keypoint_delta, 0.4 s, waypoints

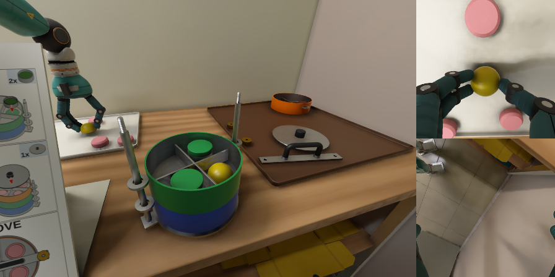R 488 115 100, 0 100 -1, 63 1 77, 126, tips 0 -93 134, 12 92 135, -12 92 135. L -373 223 470, 0 100 0, 97 0 24, 32, tips 0 25 145, 12 -24 146, -12 -24 146. Base. Head 30 30. Camera 258, 0 50 87, 100 0 0

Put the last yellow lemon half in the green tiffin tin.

R500500500t500500500i500500500m500500500 L624456449481501500522500481t500493498i500506499m500505498
